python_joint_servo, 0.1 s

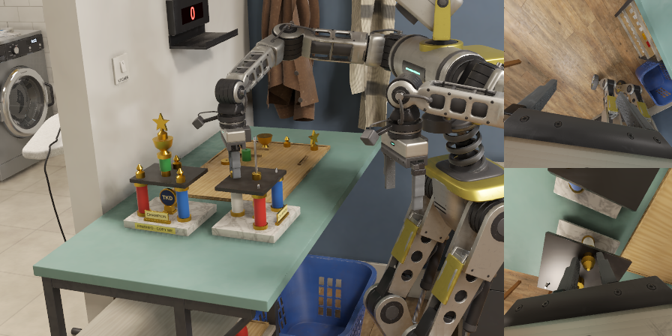R joints 100 23 -114 72 -75 74 50, 538 -135 146, 0 0 -100, -8 -100 0, 32. L joints 122 88 -111 128 97 -98 40, 308 351 229, 0 0 -100, 0 -100 0, 110. Torso joints 414. Base. Camera 937 1616 793, -23 -91 -34, -96 26 -5
right.servo_j([1.741, 0.397, -1.984, 1.258, -1.302, 1.297, 0.873])
right.gripper.move(0.032)
left.servo_j([2.123, 1.542, -1.935, 2.236, 1.701, -1.708, 0.701])
left.gripper.move(0.110)
torso.move(0.414)
base.move(0.000, 0.000, 0.000)

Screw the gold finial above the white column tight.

right.servo_j([1.726, 0.402, -1.956, 1.258, -1.326, 1.313, 0.547])
